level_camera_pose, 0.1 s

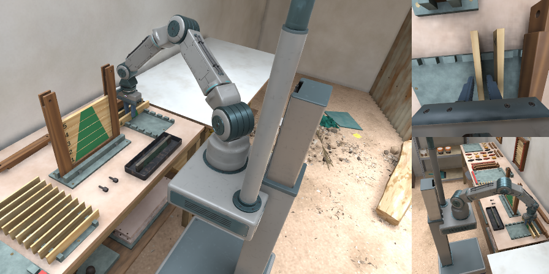R -285 784 1186, 0 100 0, -89 0 46, 26. Base. Camera 827, 6 60 80, 99 -10 0
R429696547500600500411500546026 B500500500

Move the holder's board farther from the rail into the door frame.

R429699547500600500411500546026
